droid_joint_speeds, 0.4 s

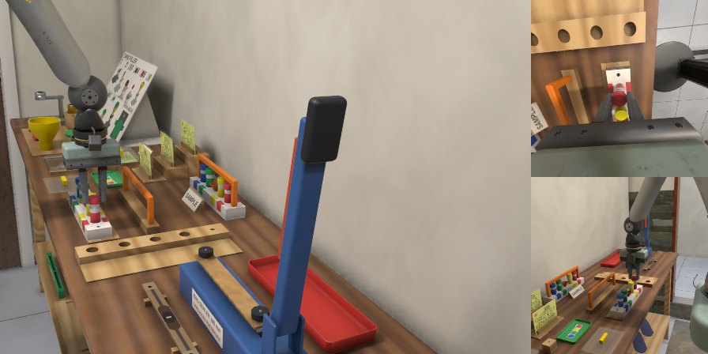R joints 27 22 13 131 -10 28 -95, 400 -96 88, 0 0 -100, -100 0 0, 25. Torso joints 483. Base. Camera 191 -1245 537, 45 83 -33, 88 -47 5

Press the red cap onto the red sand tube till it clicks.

[-0.04, 0.11, -0.04, 0.00, -0.05, -0.10, 0.05, 1.00, 0.000, 0.000, 0.000, 0.000]
